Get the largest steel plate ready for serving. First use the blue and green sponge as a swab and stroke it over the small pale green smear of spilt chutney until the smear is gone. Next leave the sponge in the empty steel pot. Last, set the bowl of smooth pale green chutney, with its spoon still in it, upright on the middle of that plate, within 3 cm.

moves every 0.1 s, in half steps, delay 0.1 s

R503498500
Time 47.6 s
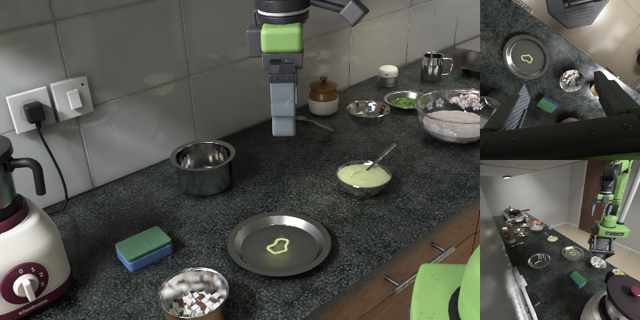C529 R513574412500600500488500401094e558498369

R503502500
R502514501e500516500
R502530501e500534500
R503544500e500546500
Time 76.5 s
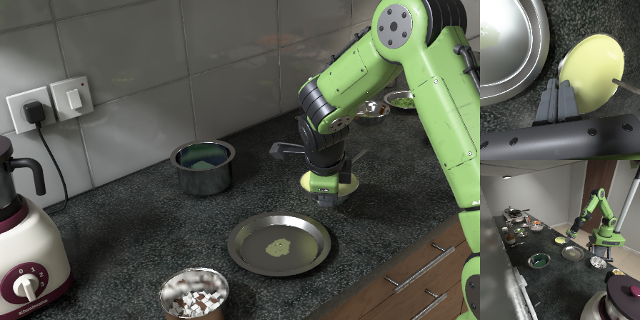C529 R534646465510590542519457588005e553544408

R440498441
R443498441
R446498443
R451498450
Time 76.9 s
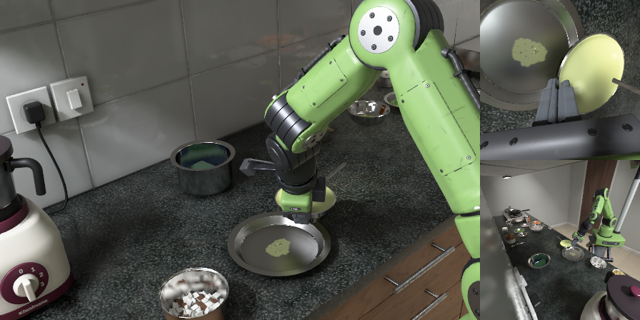C529 R520646452510590542519457588005e545544403

R458496456
R467496465
R476496473
R484496482
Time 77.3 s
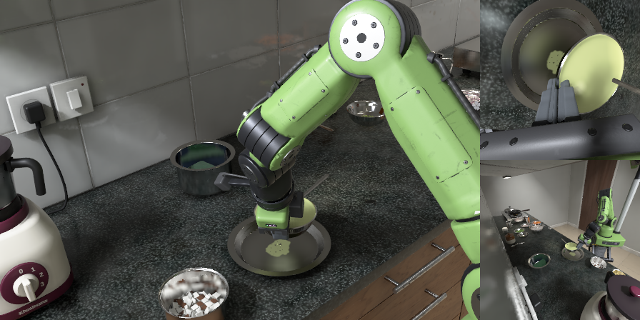C529 R510646443510590542519457588005e538545399

R490496490
R497496495
R500494497503498500500
hold
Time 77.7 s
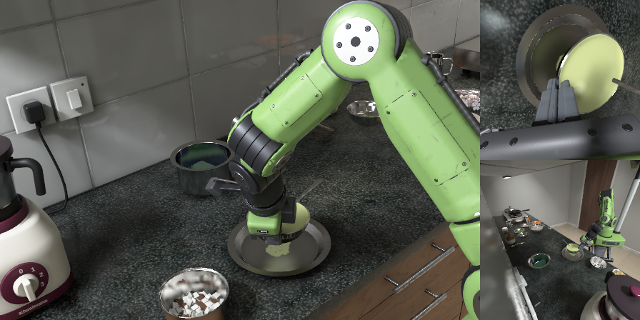C529 R508647440510590542519457588005e536545398

hold
R503496500
hold
R504496501
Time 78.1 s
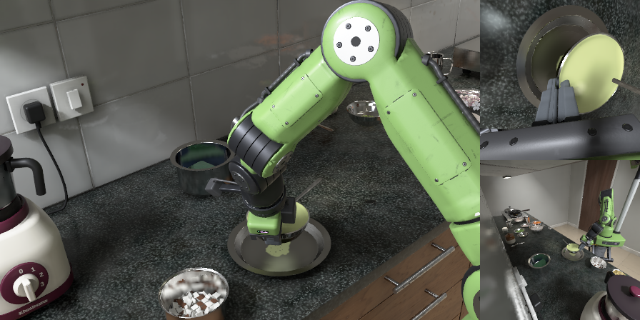C529 R508646440509590543518456588005e536545398

R503496503
hold
R503496500
hold
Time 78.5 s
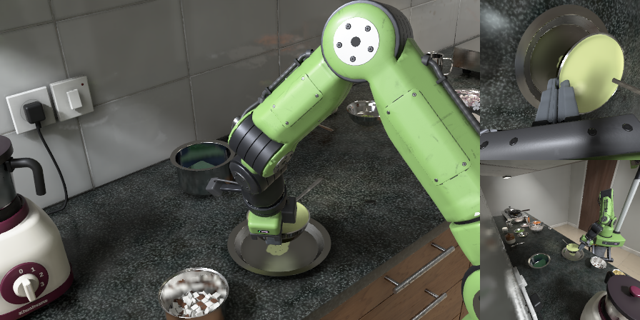C529 R508647441509590542518457588005e536545398

hold
R501498498
R501504498
R503514500
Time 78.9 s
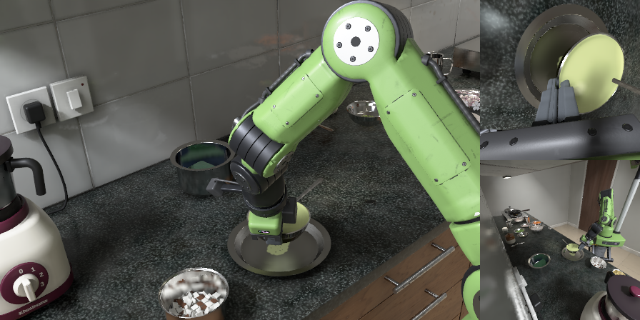C529 R508647440509590543519456588005e536545398

R503520500
R501522498
R501520498
R503514500
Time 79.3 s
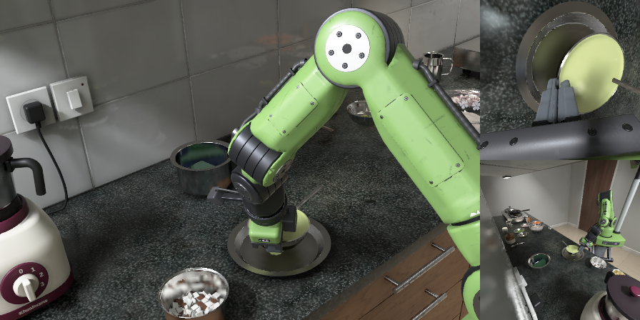C529 R508652441509590543518456588005e534548400

R503508500
R501504498
R501502498
hold
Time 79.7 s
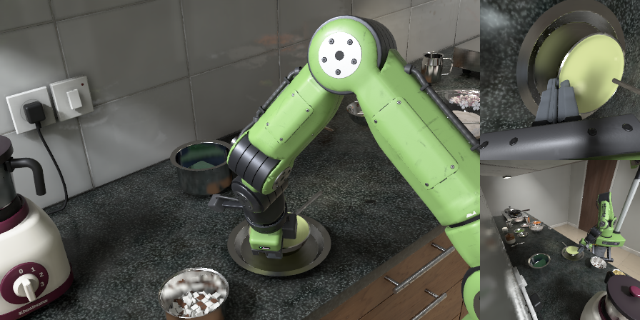C529 R508655441510590543518456588005e533550401

hold
R501496498503500500500
hold
R502496501500500500500
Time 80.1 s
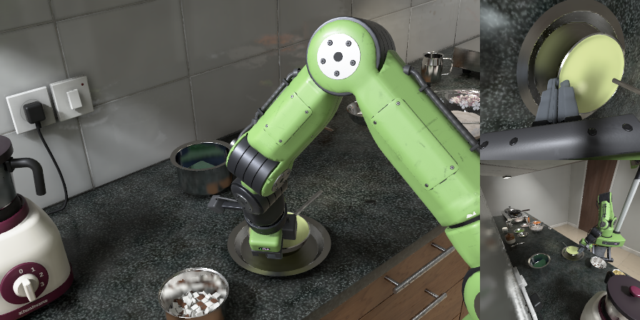C529 R508655441510589544518455587005e532550401

hold
R501496498503500500500
hold
hold
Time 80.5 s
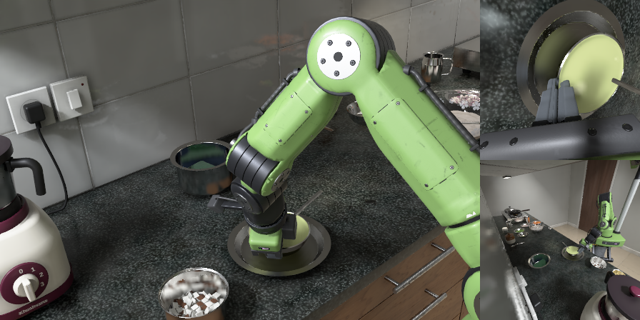C529 R508655441510589544518455587005e532550401

hold
R503496500500500500517
R503498500
R503498500500500500500
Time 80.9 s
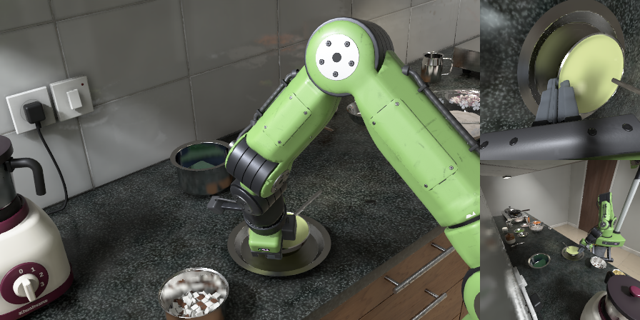C529 R508655440510589544518455587005e532550401

hold
hold
R501494496499500502500
R501486493
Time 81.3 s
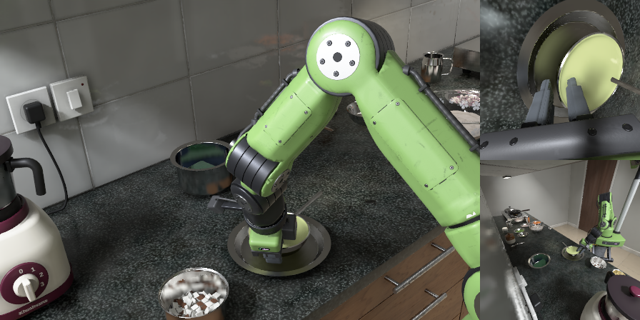C529 R508655441510589544518455588022e532550401

R500474490499500502500
R500462484499500502540
R499444489500500500540
R501428496500502500540
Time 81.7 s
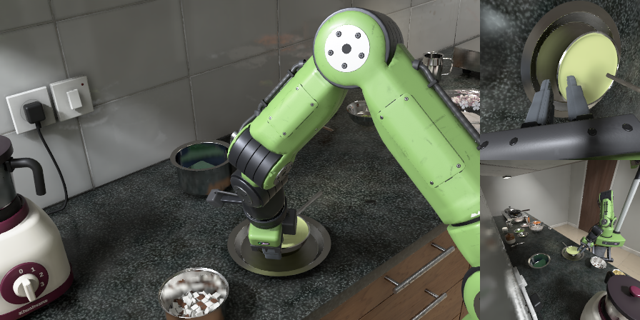C529 R508650438509590543519456588022e534546398

R502420501500502500540
R503422505500500500540
R503438505500500500540
R502458504500500500532
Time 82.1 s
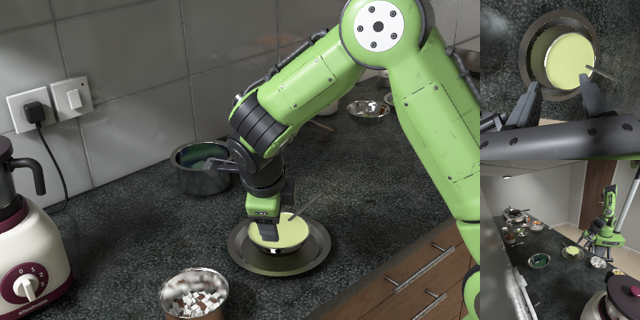C529 R508634438509590543519456588062e541538391

R503478503
hold
hold
R502498501
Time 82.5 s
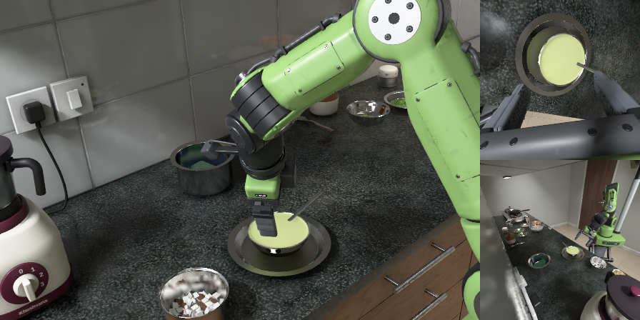C529 R508628439509590543519456588094e543536389

hold
hold
hold
hold
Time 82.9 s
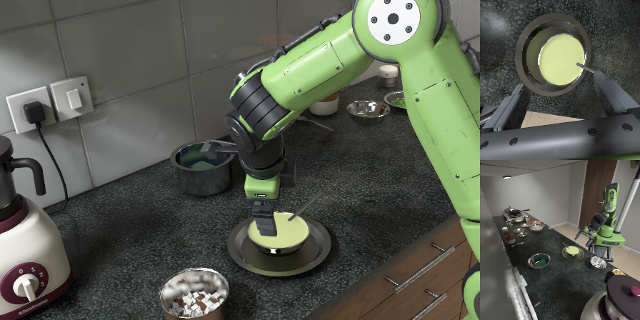C529 R508628439509590543519456588094e543536389

hold
hold
hold
hold
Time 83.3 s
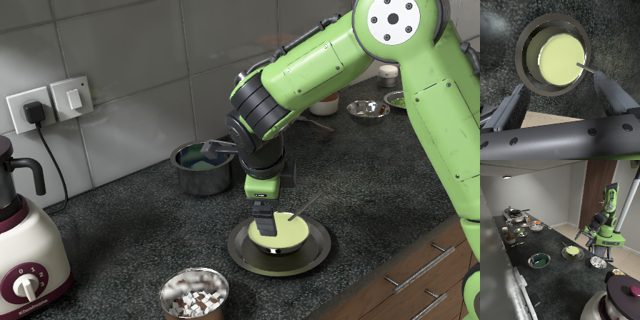C529 R508628439509590543519456588094e543536389

hold
hold
hold
hold
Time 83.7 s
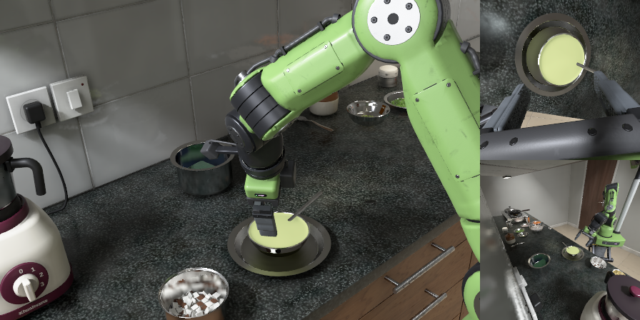C529 R508628439509590543519456588094e543536389

hold
hold
hold
hold
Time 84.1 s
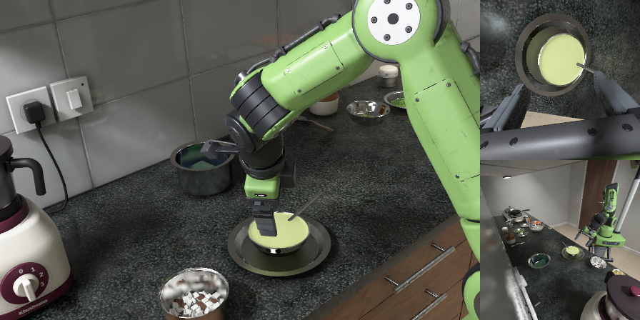C529 R508628439509590543519456588094e543536389

hold
hold
hold
hold
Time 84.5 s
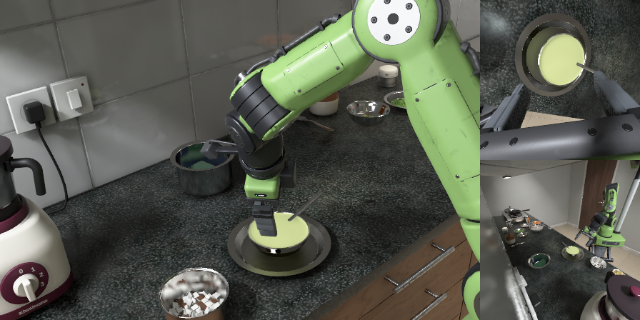C529 R508628439509590543519456588094e543536389

done
